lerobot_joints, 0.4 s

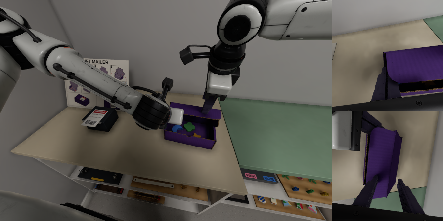R joints 122 18 -103 96 101 -80 -14, 496 -36 1078, 34 0 -94, 94 -1 34, 52. L joints 115 28 -116 130 53 -76 112, 491 99 989, 71 1 -71, 3 -100 2, 2. Torso joints 355. Base. Head 15 42. Camera 151 22 1331, 72 19 -67, 26 -97 0
{"right_j1.pos": 122.2, "right_j2.pos": 18.0, "right_j3.pos": -102.8, "right_j4.pos": 96.3, "right_j5.pos": 100.9, "right_j6.pos": -80.0, "right_j7.pos": -13.7, "right_grip.pos": 41, "left_j1.pos": 115.3, "left_j2.pos": 28.5, "left_j3.pos": -116.3, "left_j4.pos": 129.5, "left_j5.pos": 53.1, "left_j6.pos": -76.2, "left_j7.pos": 111.7, "left_grip.pos": 1, "t1.pos": 355.1, "forward.pos": 0.0, "left.pos": 0.0, "turn_left.pos": 0.0, "pan.pos": 15.0, "tilt.pos": 41.9}

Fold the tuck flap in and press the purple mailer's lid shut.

{"right_j1.pos": 122.1, "right_j2.pos": 18.2, "right_j3.pos": -102.9, "right_j4.pos": 96.7, "right_j5.pos": 100.7, "right_j6.pos": -79.7, "right_j7.pos": -13.4, "right_grip.pos": 41, "left_j1.pos": 115.2, "left_j2.pos": 28.5, "left_j3.pos": -116.1, "left_j4.pos": 129.6, "left_j5.pos": 52.9, "left_j6.pos": -76.2, "left_j7.pos": 111.9, "left_grip.pos": 43, "t1.pos": 355.0, "forward.pos": -0.1, "left.pos": 0.0, "turn_left.pos": 0.0, "pan.pos": 14.9, "tilt.pos": 41.9}
